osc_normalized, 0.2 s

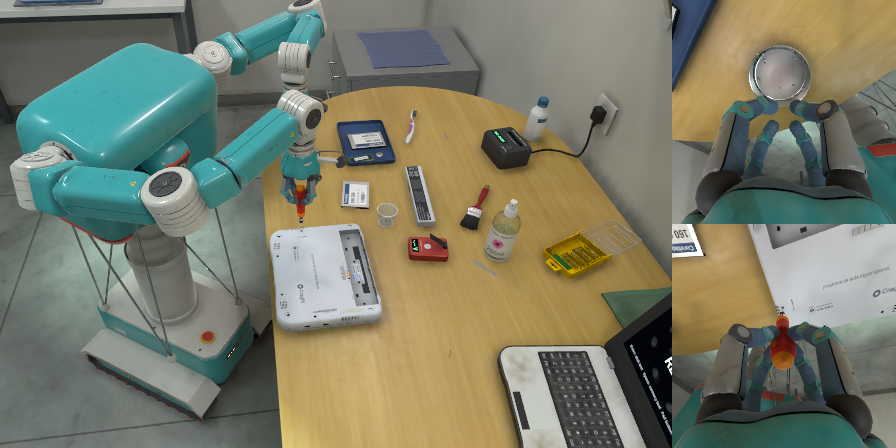R 478 16 891, -1 -1 -100, -43 -90 1, 17, tips 0 -16 122, 14 0 122, 0 14 122, -16 0 122. L 313 290 840, 0 0 -100, 57 -82 0, 22, tips 0 18 123, 18 0 123, 0 -18 123, -18 0 123. Base. Camera 921 -764 1674, -30 65 -69, 90 44 3

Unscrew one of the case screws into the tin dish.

[0.000, -0.004, -0.008, 0.001, 0.001, -0.185, 0.97, 0.000, 0.000, 0.000, 0.000, 0.000, 0.000, 0.000, 0.000, 0.000, 0.000, 0.000, 0.000, 0.000, 0.000, 0.000, 0.000, 0.000, 0.000, 0.65, 0.000, 0.000, 0.000, 0.000, 0.000, 0.000, 0.000, 0.000, 0.000, 0.000, 0.000, 0.000, 0.000, 0.000, 0.000]
